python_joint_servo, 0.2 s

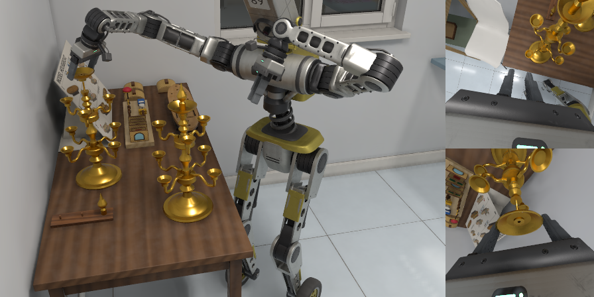R joints 131 56 -115 75 -102 106 -92, 481 -503 1205, 9 -49 -87, 99 17 1, 88. L joints 124 45 -78 129 -74 89 47, 338 96 1207, 44 -19 -88, -63 -77 -15, 24. Torso joints 441. Base. Camera 1382 758 1743, -70 -52 -50, -59 81 -1
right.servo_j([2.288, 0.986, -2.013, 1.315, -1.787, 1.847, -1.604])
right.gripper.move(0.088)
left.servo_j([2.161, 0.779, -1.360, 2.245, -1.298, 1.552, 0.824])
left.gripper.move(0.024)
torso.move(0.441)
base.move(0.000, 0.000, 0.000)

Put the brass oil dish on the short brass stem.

right.servo_j([2.280, 0.990, -2.013, 1.330, -1.788, 1.845, -1.599])
right.gripper.move(0.078)
left.servo_j([2.162, 0.779, -1.359, 2.246, -1.298, 1.552, 0.825])
